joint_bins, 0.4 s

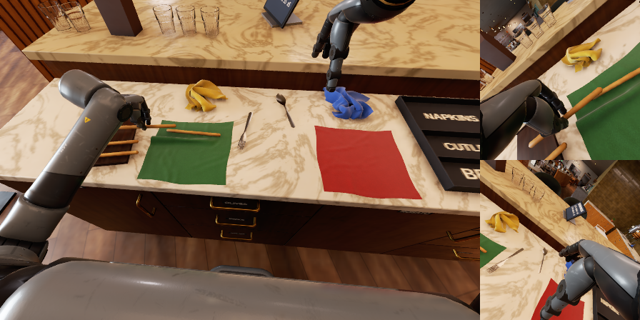R joints 68 67 -29 112 -109 101 -129, 504 -136 317, 0 0 -100, 100 0 0, 96, tips 17 -13 122, 29 106 123, 6 107 125, -18 107 121. L joints 7 47 -3 118 35 -81 28, 550 359 72, -2 0 -100, -100 -7 2, 6, tips 17 -34 124, 24 -57 125, 6 -56 125, -13 -53 121. Torso joints 706. Base. Head 5 56. Camera 121 6 529, 56 5 -83, 8 -100 0

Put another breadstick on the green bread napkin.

128 128 128 128 128 128 128 255 128 128 128 128 128 128 128 128 128 128 128 128 144 117 98 134 114 120 142 0 128 128 128 128 128 128 128 128 128 128 128 128 128 128 128 128 128 128
